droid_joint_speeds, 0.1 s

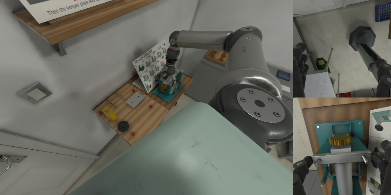R joints 88 71 -105 89 -73 3 93, 475 -492 162, -2 4 -100, 97 25 -1, 109, tips 0 -65 145, 23 77 145, 0 61 146, -23 79 145. L joints 21 146 -7 115 -83 57 -166, 294 468 577, 0 -2 -100, 0 -100 2, 126, tips 0 76 145, 23 -74 147, 0 -74 147, -23 -74 147. Torso joints 933. Base. Head -36 56. Camera 111 -42 767, 45 -32 -83, -59 -81 0

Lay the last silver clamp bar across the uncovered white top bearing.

[0.01, 0.01, 0.00, 0.00, -0.01, 0.00, -0.01, 0.09, 0.000, -0.021, 0.004, 0.000, 0.015, -0.005, 0.000, 0.027, 0.005, 0.000, 0.017, -0.006, 0.00, 0.00, 0.00, 0.00, 0.00, 0.00, 0.00, 0.00, 0.000, 0.000, 0.000, 0.000, 0.000, 0.000, 0.000, 0.000, 0.000, 0.000, 0.000, 0.000, 0.000, 0.000, 0.000, 0.00, 0.00, 0.00]
